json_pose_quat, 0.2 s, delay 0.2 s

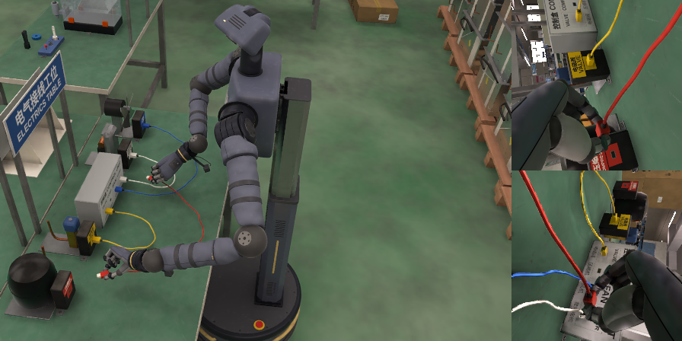R 390 0 89, 75 -18 -64, 24 97 0, 6, tips 15 32 124, 16 61 126, 7 45 63, -10 43 56, -22 42 51. L 438 466 89, 70 31 -64, -40 92 0, 7, tips 15 -31 124, 16 -60 125, 7 -45 62, -10 -43 56, -22 -42 51. Base. Camera -22 1491 1481, 1 -75 -66, -99 -8 7
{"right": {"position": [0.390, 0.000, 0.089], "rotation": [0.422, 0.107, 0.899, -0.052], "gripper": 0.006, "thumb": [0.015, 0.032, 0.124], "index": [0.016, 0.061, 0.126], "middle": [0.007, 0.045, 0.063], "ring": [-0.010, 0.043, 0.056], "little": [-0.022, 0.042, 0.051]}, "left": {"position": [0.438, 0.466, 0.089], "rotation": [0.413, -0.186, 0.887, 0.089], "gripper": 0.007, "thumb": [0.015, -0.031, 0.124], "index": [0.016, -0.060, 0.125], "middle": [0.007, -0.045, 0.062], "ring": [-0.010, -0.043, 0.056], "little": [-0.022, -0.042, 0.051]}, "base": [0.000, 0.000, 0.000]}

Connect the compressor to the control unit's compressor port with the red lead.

{"right": {"position": [0.440, 0.073, 0.094], "rotation": [0.421, 0.039, 0.906, -0.018], "gripper": 0.000, "thumb": [0.018, 0.048, 0.119], "index": [0.018, 0.046, 0.120], "little": [-0.021, 0.041, 0.052]}, "left": {"position": [0.461, 0.507, 0.093], "rotation": [0.423, -0.052, 0.904, 0.024], "gripper": 0.000, "thumb": [0.017, -0.047, 0.119], "index": [0.019, -0.044, 0.120], "ring": [-0.010, -0.044, 0.056], "little": [-0.021, -0.042, 0.051]}}
